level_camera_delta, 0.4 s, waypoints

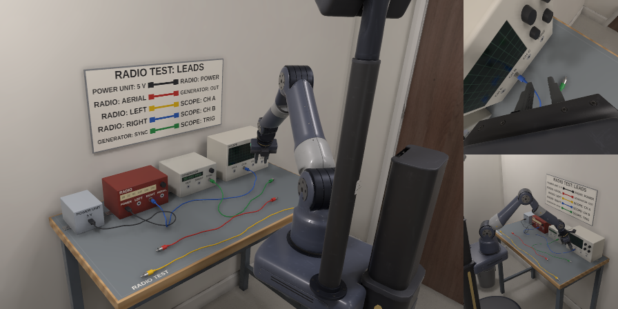R 154 643 1540, -3 88 47, 100 0 8, 31. Base. Camera 744, 1 37 93, 100 -4 0

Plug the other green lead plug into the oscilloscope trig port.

R538524494501551501500 B500500500
